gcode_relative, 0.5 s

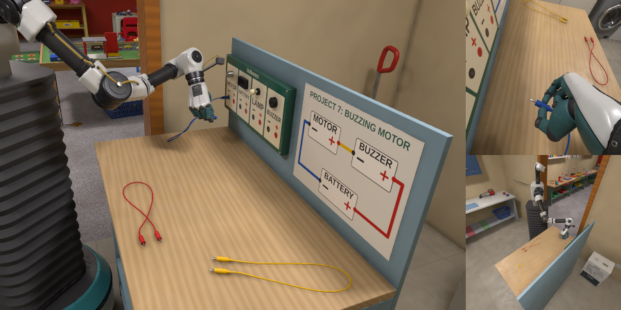R 382 -595 957, 32 -23 -92, -87 -45 -19, 1, tips 18 35 106, 19 57 107, 7 45 64, -10 43 56, -22 42 51. Base. Camera -733 -1207 1464, 81 38 -45, 45 -89 5

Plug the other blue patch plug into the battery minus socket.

G91 G1 X41.4 Y31.3 Z14.5 A1.0 B-4.3 C15.3 S0.0
